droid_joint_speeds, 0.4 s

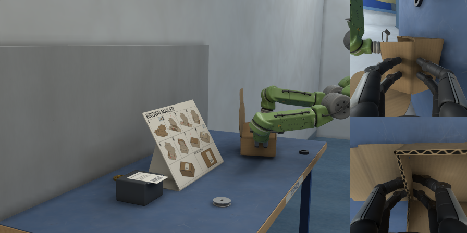R joints -11 -15 56 56 31 -104 -46, 523 -122 857, 19 0 -98, 2 100 1, 0, tips 18 0 141, 18 14 141, -18 8 144, -18 -6 143. L joints 17 2 45 37 112 -131 -57, 509 100 944, -1 -92 -39, 2 39 -92, 31, tips 18 24 147, 18 -23 146, -18 -22 147, -18 26 146. Torso joints 780. Base. Camera 498 2014 1350, 20 -96 -17, -98 -21 0

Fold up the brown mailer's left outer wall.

[0.00, 0.00, 0.00, 0.00, 0.00, 0.00, 0.00, 1.00, 0.000, 0.000, 0.000, 0.000, 0.000, 0.000, 0.000, 0.000, 0.000, 0.000, 0.000, 0.000, -0.06, -0.13, 0.10, 0.18, -0.26, 0.09, 0.06, 1.00, 0.000, -0.023, -0.008, 0.000, 0.021, -0.011, 0.000, 0.023, -0.012, 0.000, -0.028, -0.011, 0.000, 0.000, 0.000, 0.000]
